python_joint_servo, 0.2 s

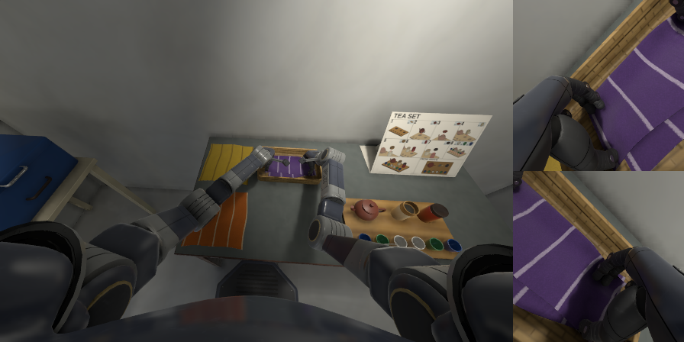R joints -5 33 23 52 3 -50 -28, 624 -234 22, -3 -1 -100, 99 14 -3, 55, tips 15 12 124, 24 82 125, 6 82 125, -10 40 66, -21 39 60. L joints -14 44 -33 35 3 -38 30, 635 -33 22, 5 -1 -100, -97 23 -5, 56, tips 15 -12 124, 24 -82 125, 6 -84 125, -10 -41 66, -22 -39 60. Torso joints 650. Base. Head 3 56. Camera 103 3 740, 56 3 -83, 5 -100 0
right.servo_j([-0.087, 0.576, 0.408, 0.909, 0.056, -0.881, -0.489])
right.gripper.move(0.055)
right.move_thumb(0.015, 0.012, 0.124)
right.move_index(0.024, 0.082, 0.125)
right.move_middle(0.006, 0.082, 0.125)
right.move_ring(-0.010, 0.040, 0.066)
right.move_little(-0.021, 0.039, 0.060)
left.servo_j([-0.239, 0.761, -0.568, 0.616, 0.047, -0.672, 0.530])
left.gripper.move(0.056)
left.move_thumb(0.015, -0.012, 0.124)
left.move_index(0.024, -0.082, 0.125)
left.move_middle(0.006, -0.084, 0.125)
left.move_ring(-0.010, -0.041, 0.066)
left.move_little(-0.022, -0.039, 0.060)
torso.move(0.650)
base.move(0.000, 0.000, 0.000)
head.move(0.050, 0.976)

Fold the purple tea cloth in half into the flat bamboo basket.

right.servo_j([-0.079, 0.612, 0.402, 0.873, 0.022, -0.922, -0.466])
right.move_ring(-0.010, 0.041, 0.065)
left.servo_j([-0.220, 0.713, -0.577, 0.674, -0.033, -0.631, 0.590])
left.move_middle(0.006, -0.082, 0.125)
left.move_little(-0.021, -0.039, 0.059)
